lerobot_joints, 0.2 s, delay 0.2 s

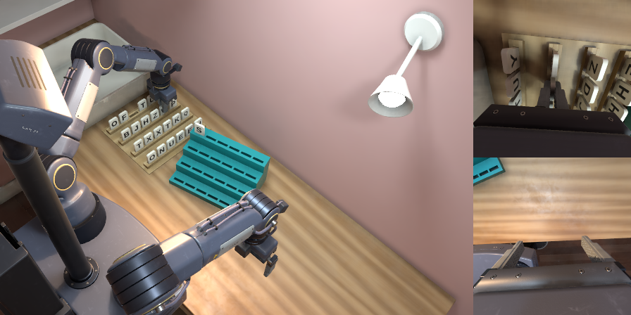R joints 4 -15 -8 126 -24 67 -3, 261 -320 281, 0 0 -100, 0 -100 0, 110. L joints 15 58 -4 65 -20 52 -8, 586 357 46, 0 -1 -100, -3 -100 1, 7. Torso joints 528. Base. Camera -168 -573 1342, 48 36 -80, 66 -75 6
{"right_j1.pos": 4.3, "right_j2.pos": -15.0, "right_j3.pos": -7.6, "right_j4.pos": 125.8, "right_j5.pos": -23.6, "right_j6.pos": 66.7, "right_j7.pos": -2.7, "right_grip.pos": 100, "left_j1.pos": 15.4, "left_j2.pos": 58.3, "left_j3.pos": -3.9, "left_j4.pos": 64.9, "left_j5.pos": -19.6, "left_j6.pos": 52.3, "left_j7.pos": -7.7, "left_grip.pos": 6, "t1.pos": 528.5, "forward.pos": 0.0, "left.pos": 0.0, "turn_left.pos": 0.0}

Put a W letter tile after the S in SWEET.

{"right_j1.pos": 4.3, "right_j2.pos": -15.0, "right_j3.pos": -7.6, "right_j4.pos": 125.8, "right_j5.pos": -23.6, "right_j6.pos": 66.7, "right_j7.pos": -2.7, "right_grip.pos": 100, "left_j1.pos": 12.5, "left_j2.pos": 51.9, "left_j3.pos": -3.7, "left_j4.pos": 66.8, "left_j5.pos": -19.3, "left_j6.pos": 57.4, "left_j7.pos": -7.2, "left_grip.pos": 0, "t1.pos": 528.5, "forward.pos": -0.1, "left.pos": 0.0, "turn_left.pos": 0.0}
